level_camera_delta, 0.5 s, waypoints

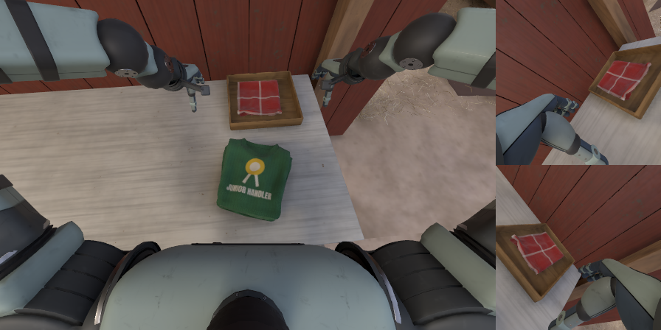R 206 389 430, -4 100 8, -17 -9 98, 81, tips 12 -11 103, 18 89 104, 3 90 105, -11 91 102. L -143 390 413, 3 100 9, -9 10 -99, 81, tips 12 10 103, 18 -88 105, 3 -90 106, -11 -90 102. Base. Head 0 64. Camera 1400, 0 90 44, 100 0 0

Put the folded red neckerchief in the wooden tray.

R528482467500506498500t500500500i500500500m500500500r500500500 L452479466500502502500t500500500i500498500m500500500r500500500 B500500500 E500499
